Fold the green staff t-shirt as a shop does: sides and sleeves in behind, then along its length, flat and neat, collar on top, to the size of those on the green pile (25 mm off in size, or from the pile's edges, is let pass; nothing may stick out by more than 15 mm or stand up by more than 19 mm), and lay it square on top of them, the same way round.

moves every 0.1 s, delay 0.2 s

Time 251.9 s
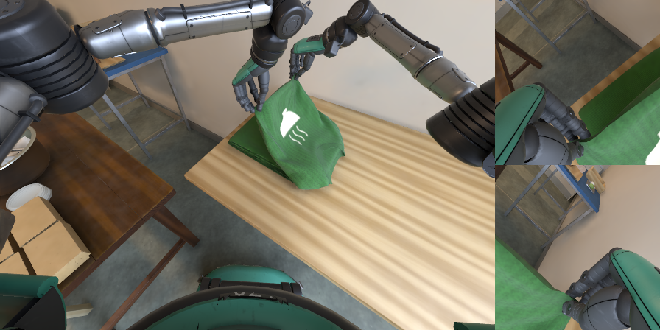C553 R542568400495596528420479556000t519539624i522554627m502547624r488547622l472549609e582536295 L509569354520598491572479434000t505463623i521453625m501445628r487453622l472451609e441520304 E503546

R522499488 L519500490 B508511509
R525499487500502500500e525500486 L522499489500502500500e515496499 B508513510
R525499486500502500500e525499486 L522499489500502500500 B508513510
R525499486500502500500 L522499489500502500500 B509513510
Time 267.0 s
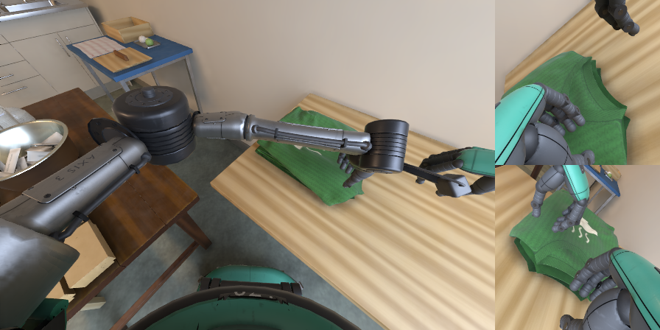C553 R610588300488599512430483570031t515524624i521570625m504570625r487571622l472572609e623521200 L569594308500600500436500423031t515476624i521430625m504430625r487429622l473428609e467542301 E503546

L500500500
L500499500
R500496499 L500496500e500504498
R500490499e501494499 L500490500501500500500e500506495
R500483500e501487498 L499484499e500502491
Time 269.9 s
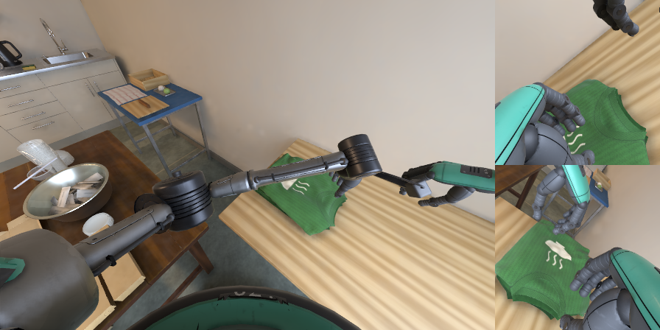C546 R611592313488599512430483570031t515524624i521570625m504570625r487571622l472572609e626526213 L570599321500600500436500423031t515476624i521430625m504430625r487429622l473428609e470570295 E503546

B498496484
B497492469
B495489455
B493486442
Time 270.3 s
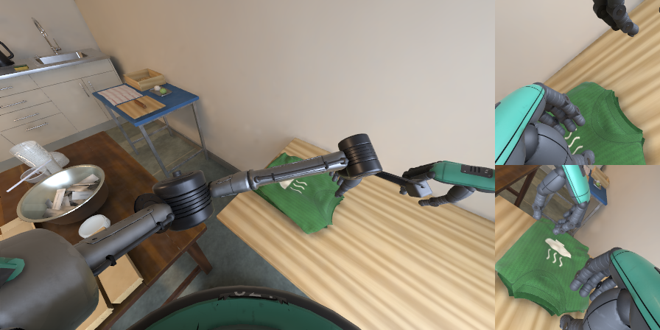C546 R611592312488599512430483570031t515524624i521570625m504570625r487571622l472572609e627526212 L570599321500600500436500423031t515476624i521430625m504430625r487429622l473428609e471569295 E503546

B492484432
B492482426
B491482423
B491482423
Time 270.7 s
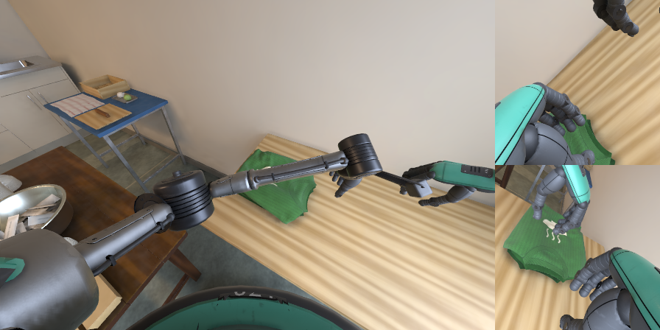C546 R611592313488599512430483570031t515524624i521570625m504570625r487571622l472572609e626526213 L570599321500600500436500423031t515476624i521430625m504430625r487429622l473428609e470569295 E503546

B491482426
B493484433
B494486443
B495489455
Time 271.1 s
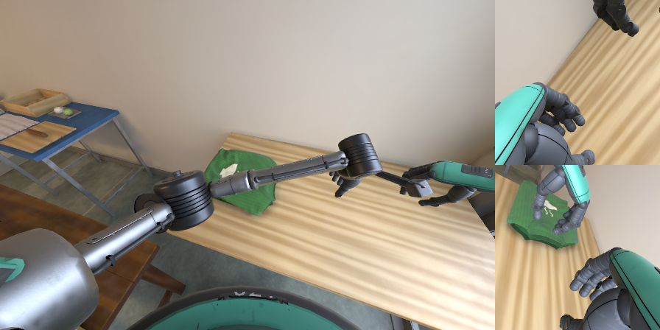C546 R610592313488598512430483570031t515524624i521570625m504570625r487571622l472572609e626526213 L570599321500600500436500423031t515476624i521430625m504430625r487429622l473428609e470569295 E503546

B496492469
B498496484
B503494490
B511484483
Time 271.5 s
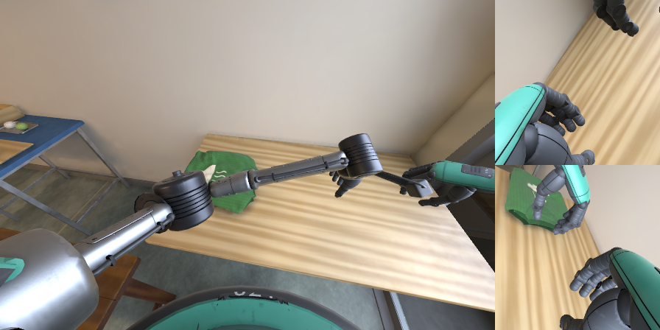C546 R610592313488598512430482570031t515524624i521570625m504570625r487571622l472572609e626526213 L569599321500600500436500423031t515476624i521430625m504430625r487429622l473428609e469569296 E503546

B519471470
B522464464
B520467468
B512480481
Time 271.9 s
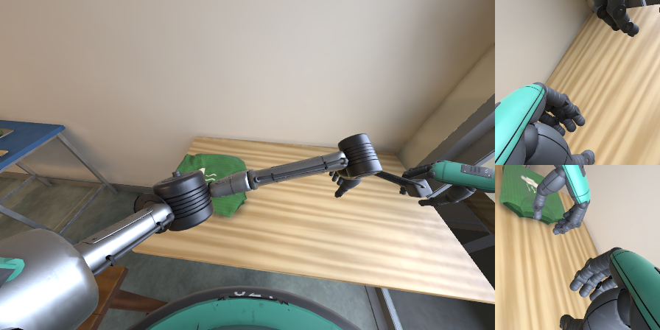C546 R611592313489599512430483570031t515524624i521570625m504570625r487571622l472572609e628526213 L570598321501600500436501423031t515476624i521430625m504430625r487429622l473428609e472569295 E503546

hold
hold
hold
hold
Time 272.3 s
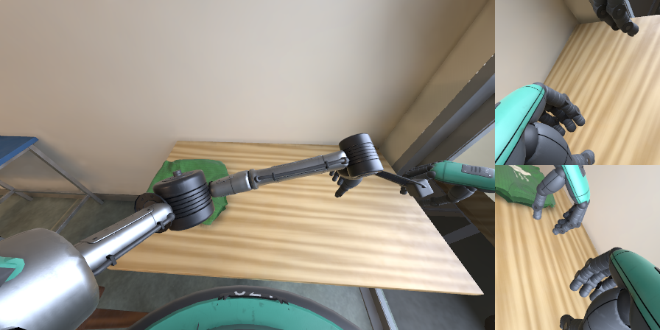C546 R610593312487598512430483570031t515524624i521570625m504570625r487571622l472572609e625526213 L569599321499600500436499423031t515476624i521430625m504430625r487429622l473428609e469569295 E503546

hold
hold
hold
hold
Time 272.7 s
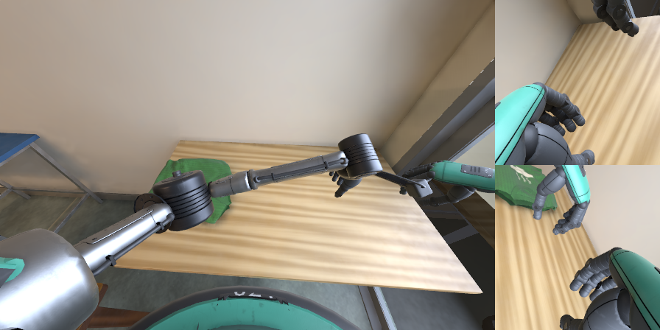C546 R610592312488599512430483570031t515524624i521570625m504570625r487571622l472572609e626526212 L569599321500600500436500423031t515476624i521430625m504430625r487429622l473428609e469569295 E503546

hold
hold
R497501501 L495500502500503500500r500501500l500501500
R496503503 L491501503500506500500t500495500i500503500m500502500e484497508
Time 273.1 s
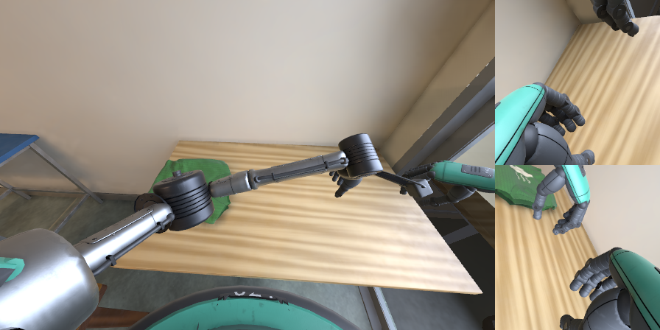C546 R611592313488599512430483570031t515524624i521570625m504570625r487571622l472572609e627526213 L570598321500600500436500423031t515476624i521430625m504430625r487429622l473428609e471569296 E503546

R493504503500499500500 L486501504500508500500t500499500i500501500m500501500e478492512
R490502503 L483500504500508500500t500496499i500502499m500502499e476488514
R488502503500499500500 L481499504500509500500t500502500i500499500m499500500e475488512
R488503503500499500500 L480500503500510500500e475493509
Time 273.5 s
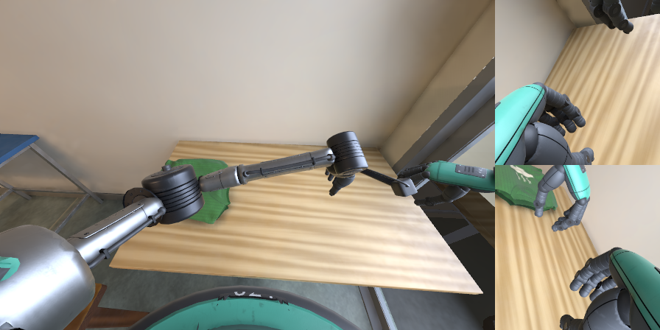C546 R607593313488599512430483569031t515524624i521570625m504570625r487571622l472572609e626526213 L564599322500600500429500430027t515474624i521432625m504431625r487430622l472429609e462567299 E503546

R488504504 L479500504500511500500t500502501
R488505504500499500500 L479503504499512500500
R487504505500499500500 L478502505499512500500m501500500
R485505505500498500500 L477503505500513500500
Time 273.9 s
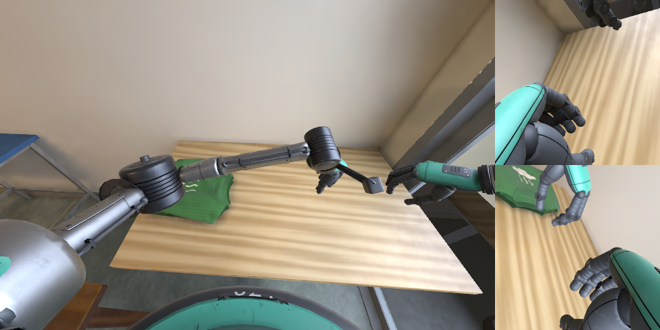C546 R603595315488599512429483568031t515524624i521570625m504570625r487571622l472572609e627527216 L556599324500600500419500442029t515475624i521431625m503431625r487430622l472429609e452565302 E503546

R484505505 L475503505500514500500
R484505505500499500500 L474504505500514500500
R483506505500498500500 L474504505499514500500
R482506505 L475504505499515500500
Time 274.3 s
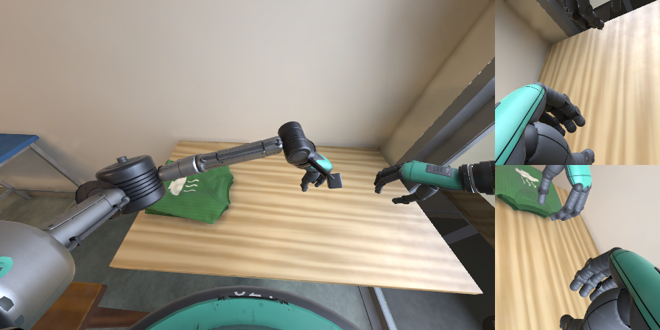C546 R597597317487599511428483567031t515524624i521570625m504570625r487571622l472572609e628528219 L546601326500600500409500458029t515475625i521431625m504431625r487430622l472429609e441566302 E503546

R482507506500498500500 L474505505500516500500
R481507506500498500500 L473505505500516500500
R480507506501498500500 L473506505500517500500
R479507506501498500500 L473507505500517500500
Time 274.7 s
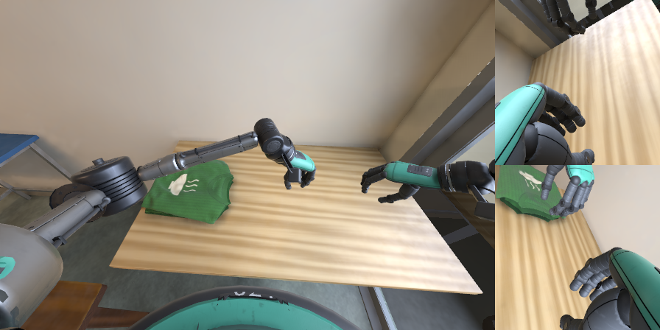C546 R589600320487599511426483565031t515524624i521570625m504570625r487571622l472572609e629530223 L536603328500600500402500479029t515475625i521431625m504431625r487430622l472429609e431566300 E503546

R479508507500498500500 L473508505500518500500
R479509507500497500500 L473508505499518500500
R478509507500497500500 L473508505499518500500
R478509507500498500500 L473508504500518501500e489497498
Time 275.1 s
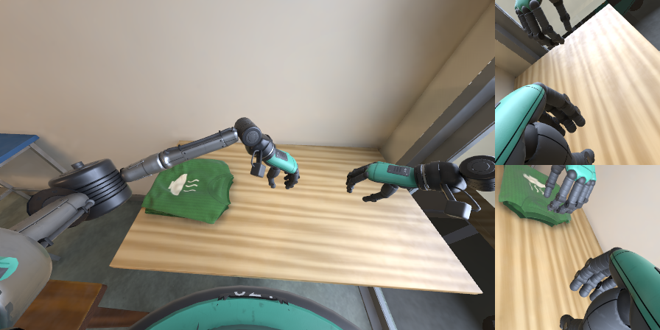C546 R581603322487599511424483562031t515524624i521570625m504570625r487571622l472572609e629533228 L525606330501600500400501504029t515475625i521431625m504431625r487430622l472429609e425566298 E503546

R478509507500498500500 L473508504500518501500e491496499
R477509507500497500500 L474508504500519500500
R476509507501497500500 L474509504500519500500
R476510507501497500500 L474510504500519500500
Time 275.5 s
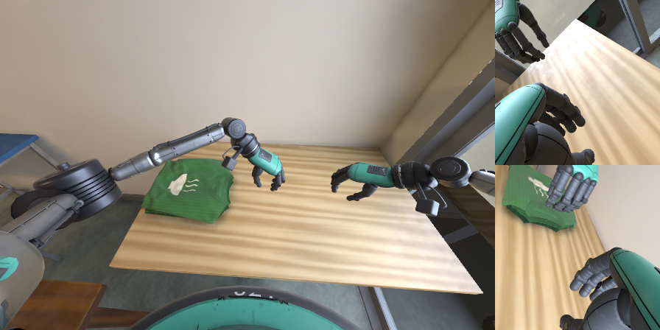C546 R571607325486599510421483559031t515524624i521570625m504570625r487571622l472572609e629537235 L514609332501600500404501529029t515475625i521431625m504431625r487430622l472429609e421565297 E503546

R476510507500497500500 L475510504500519501500
R476510508500497500500 L476509504500519501500
R476510508500497500500 L477510504500519500500
R476510507500497500500 L477510504500519500500
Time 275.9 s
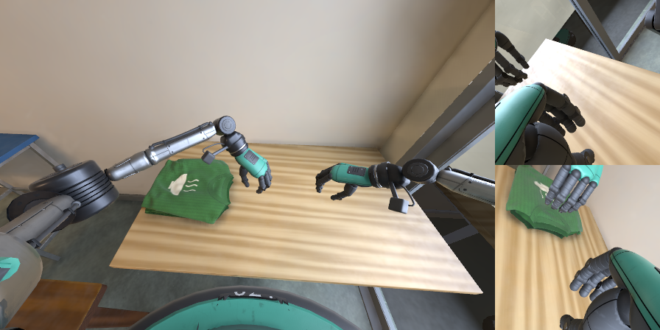C546 R561611328486599510419483556031t515524624i521570625m504570625r487571622l472572609e628542243 L503613333500600500416500554029t515475625i521431625m504431625r487430622l472429609e420566297 E503546

R476511507500497500500 L477512503500519500500
R476511507501497500500 L478512502500518501500
R475511507501497501500 L479513503500518501500
R475511507501497501500e491509521 L480513503500518500500
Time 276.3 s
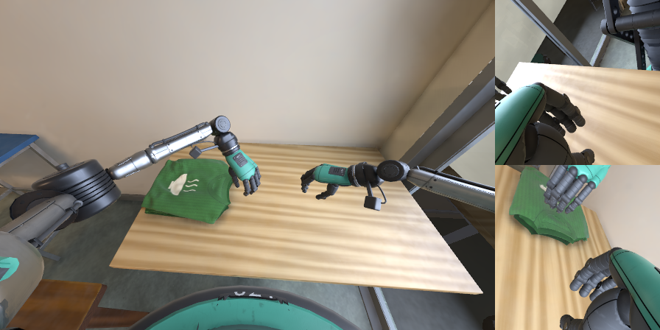C546 R552616331485599509416483552031t515524624i521570625m504570625r487571622l472572609e625547250 L494618335501600500433501574029t515475625i521431625m504431625r487430622l472429609e421566298 E503546

R476511508500497500500 L480514503500518500500
R476510508501497500500 L480515502500518501500
R477511507500497501500 L482515502500517501500
R477512506500496501500 L483515502500517500500
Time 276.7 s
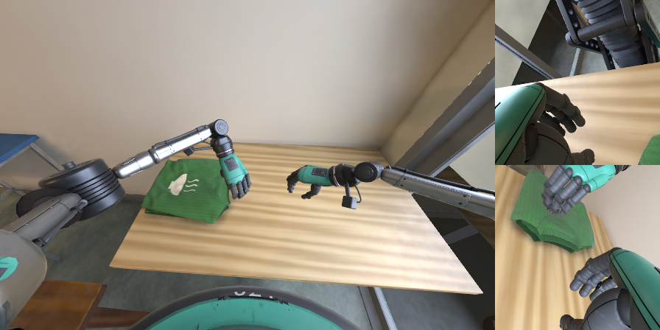C546 R541621334484598509414482548031t515524624i521570625m504570625r487571622l472572609e621551259 L486624336501600500454500589029t515475625i521431625m504431625r487430622l472429609e423565298 E503546

R478511507501496500500 L483515502500516500500
R478511507501497500500 L484515502500516500500
R478510506501497501500 L485515502500515501500e506497503
R479510506500497501500 L486514502500515501500
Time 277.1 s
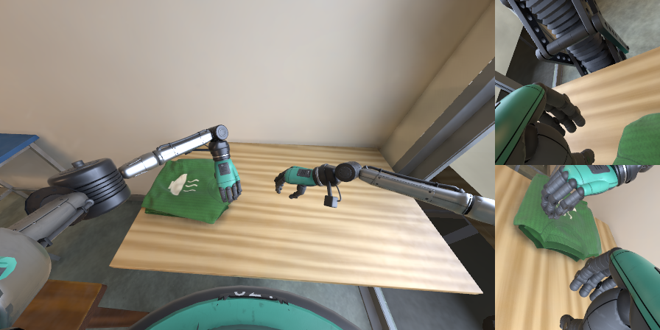C546 R532625337483598509412481544031t515524624i521570625m504570625r487571622l472572609e616556266 L479630337501600500475500597029t515475625i521431625m504431625r487430622l472429609e426566299 E503546

R480510506500497501500 L486513502500514500500
R480509506500497500500 L488513501500513500500
R481509505501497500500 L489513501500513500500
R483508505501498500500 L490512501500512500500
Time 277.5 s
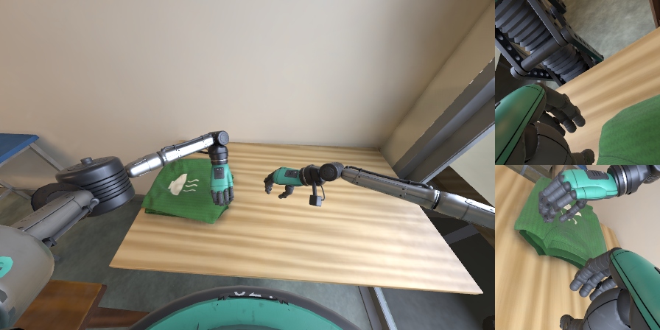C546 R524629340482598507410480540031t515524624i521570625m504570625r487571622l472572609e610561272 L473636338500600500495500600029t515475625i521431625m504431625r487430622l472429609e428565300 E503546

R485508505501498501500 L490511501501511500500
R485507504500498501500 L491511500501510500500
R487507504500498500500 L492510500500509501500
R488505503500498500500 L493508500500508501500
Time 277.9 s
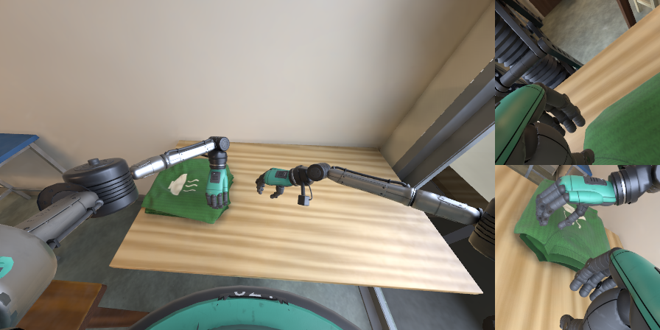C546 R517633342481598508409480537031t515524624i521570625m504570625r487571622l472572609e605564275 L469641338501600500512500599029t515475625i521431625m504431625r487430622l472429609e430566300 E503546

R493503502 L496505501500505500500
hold
hold
L500499499
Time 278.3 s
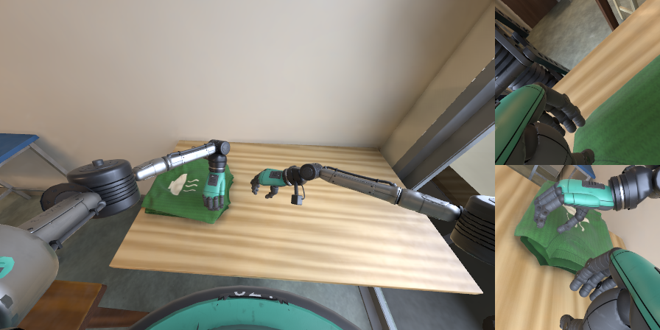C546 R514635343481598507409480535031t515524624i521570625m504570625r487571622l472572609e602566277 L467644339500600500519500598029t515475625i521431625m504431625r487430622l472429609e431567300 E503546

hold
hold
R499500500
hold
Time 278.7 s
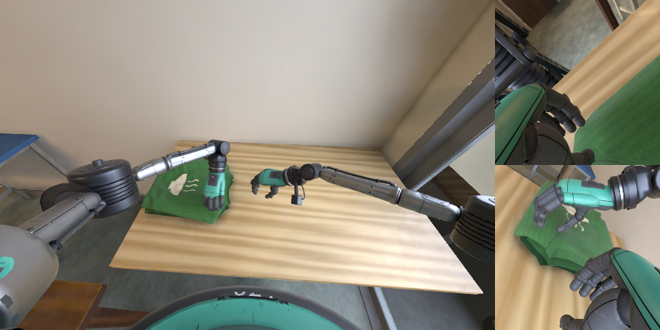C546 R514634343481598507409480535031t515524624i521570625m504570625r487571622l472572609e602566277 L467643338500600500519500598029t515475625i521431625m504431625r487430622l472429609e431567300 E503546

hold
L501500501
hold
hold
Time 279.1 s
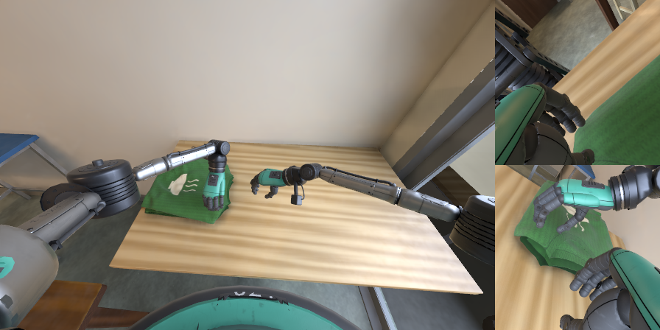C546 R514635343481598507409480535031t515524624i521570625m504570625r487571622l472572609e602566277 L467644339500600500519500598029t515475625i521431625m504431625r487430622l472429609e431567300 E503546

hold
L499502500
L499505499
L500509499
L500510499
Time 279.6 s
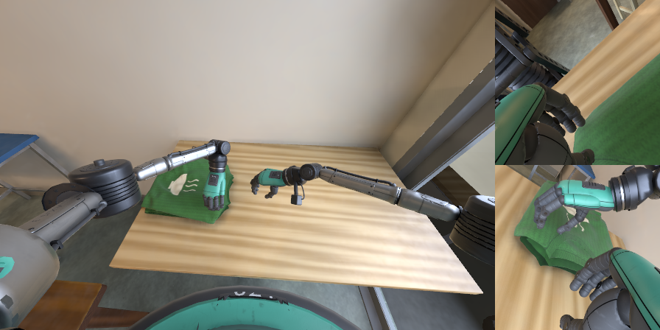C546 R514635343481598507409480535031t515524624i521570625m504570625r487571622l472572609e602566277 L467644339500600500519500598029t515475625i521431625m504431625r487430622l472429609e432567300 E503546

L500511499
L500511499
L500511500
L500511500
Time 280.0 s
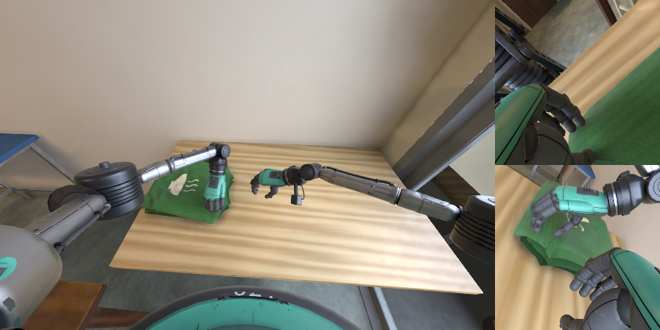C546 R514635343481598507409480535031t515524624i521570625m504570625r487571622l472572609e602566277 L467648338500600500519500598029t515475625i521431625m504431625r487430622l472429609e434569299 E503546

L500509499
L500507499
L500506499
Lt499501500m499500500
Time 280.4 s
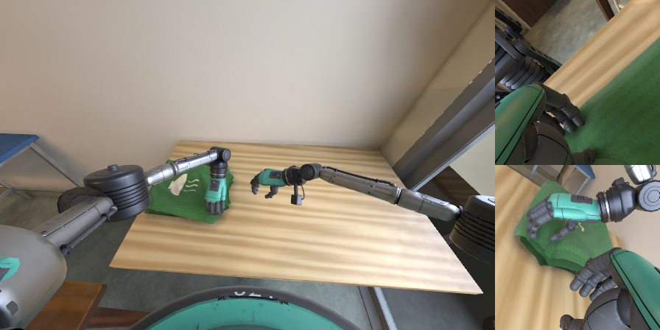C546 R514635343481598507409480535031t515524624i521570625m504570625r487571622l472572609e602566278 L468652339500600500519500598029t516475625i521431625m504431625r487430622l472429609e436570299 E503546

Li501500500
hold
hold
L499503499
L499502500t498502500
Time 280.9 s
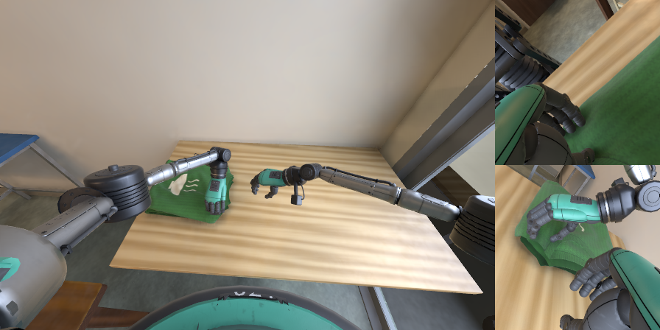C546 R514635343481598507409479535031t515524624i521570625m504570625r487571622l472572609e602566278 L468652339500600501519499598028t516475624i521431625m504431625r487430622l472429609e436570299 E503546

L499502501m500499500
L500502503
L500502505
L500501507r500502500l500502500
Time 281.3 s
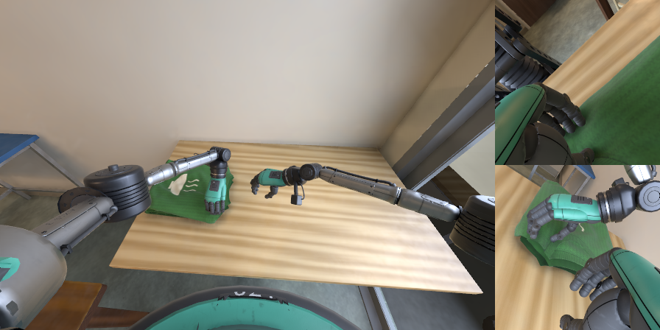C546 R514634343481598507409480535031t515524624i521570625m504570625r487571622l472572609e602566278 L468652339500600500519500598028t515474624i521431625m504431625r487430622l472429609e437570300 E503546

L501501509t500498500i499503500m501502500r500506500l500505500
L500502510t501494499i499505499m501503499
L500502509t501494499i499506499
L500501508t501498500i500505499m500503499r500502500l500503500
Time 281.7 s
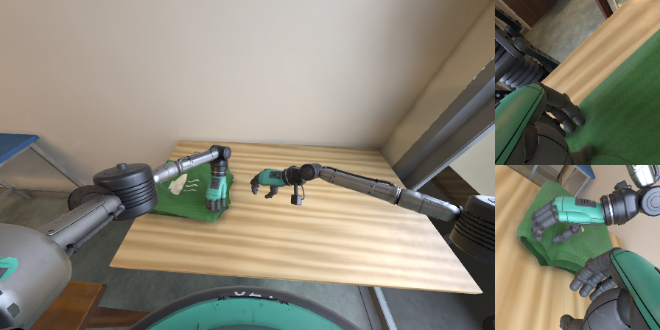C546 R514634343481598507409480535031t515524624i521570625m504570625r487571622l472572609e602566278 L468652342501600500519500598023t515469623i521431625m504431625r487435622l472433609e442569300 E503546

L500501507t500502501i500503499m500502500
L500500506t500504502i500502500r500502500
L500497504t500505502l500501500
L500494501
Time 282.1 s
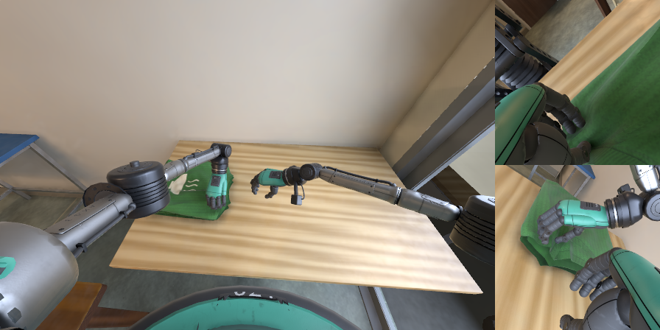C546 R514634343481598507409480535031t515524624i521570625m504570625r487571622l472572609e602566278 L468652345500600500519500598019t515466623i521432625m504433625r487437622l472435609e448568301 E503546

L499491496r500502500l500502500
L499491491i500502500m500501500
L499494486
L499498485e478500497
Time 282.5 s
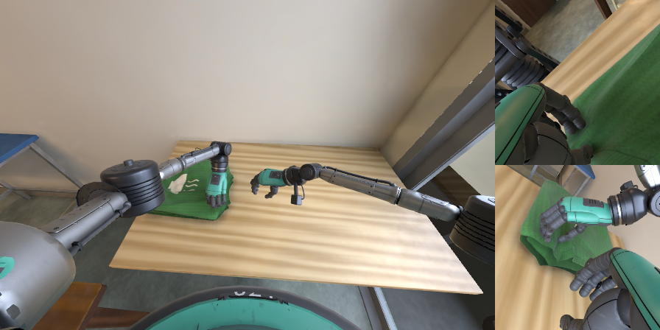C546 R514635343481598507409479535031t515524624i521570625m504570625r487571622l472572609e602566277 L468649343500600500519500598021t515470624i520434625m504434625r487439622l472437609e441568301 E503546

L499500489t500504500i501497500m500498501r500492500l500492500
Lt500505500i501496500m500496501r500491500l500491500
hold
Li500498500
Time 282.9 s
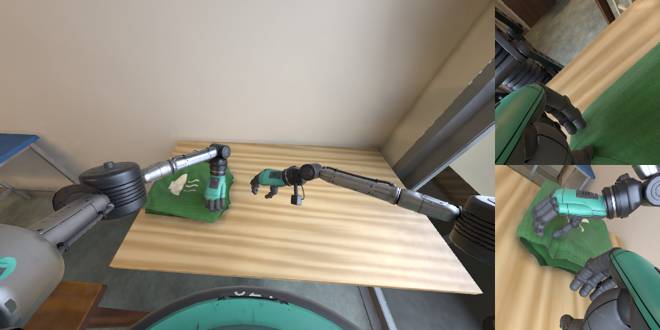C546 R514635343481598507409479535031t515524624i521570625m504570625r487571622l472572609e602566278 L467649339500600500519500598026t515474624i521433625m504433625r487434622l472432609e435568300 E503546

hold
hold
L500500498501500500500
L500500496503500500500
L500501494504500499500
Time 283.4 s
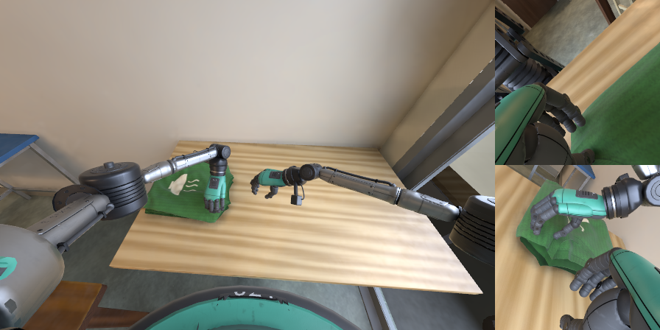C546 R514635343481598507409480535031t515524624i521570625m504570625r487571622l472572609e602566277 L468649339500600500519500598030t515475624i521431625m504431626r487431622l472429609e434568300 E503546

L500501493504500499500
L500502494503500499500
L500503495503500500500
L500505496502500500500
